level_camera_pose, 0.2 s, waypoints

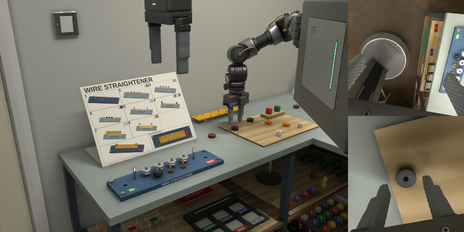R 256 500 1340, 0 100 0, 83 0 56, 46. L -14 112 630, 0 100 0, -43 0 90, 110. Base. Camera 554, -1 33 94, 100 3 0
R564625585500600500583500556046 L497528408500600500457500590110 B500500500

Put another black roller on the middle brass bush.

R564630585500600500583500556046
